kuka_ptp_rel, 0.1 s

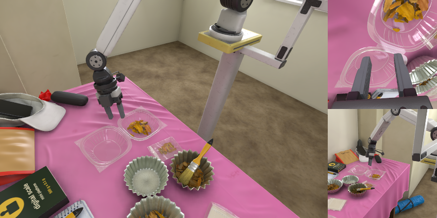R joints 9 65 80 25 45 109, 610 -25 85, -7 32 -95, -67 69 28, 32. Camera 829 402 523, -55 -53 -65, -75 66 10

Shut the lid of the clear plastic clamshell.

PTP_REL {A1 1.78, A2 2.62, A3 -4.44, A4 3.94, A5 3.38, A6 2.36}
